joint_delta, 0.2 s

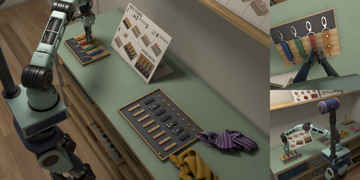R joints -41 63 7 55 -7 63 48, 502 463 904, -1 0 -100, 0 100 0, 12. Torso joints 405. Base. Camera -196 -1124 2211, 38 58 -72, 83 -55 0

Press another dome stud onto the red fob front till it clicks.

R500500500500500501500495 B500500500
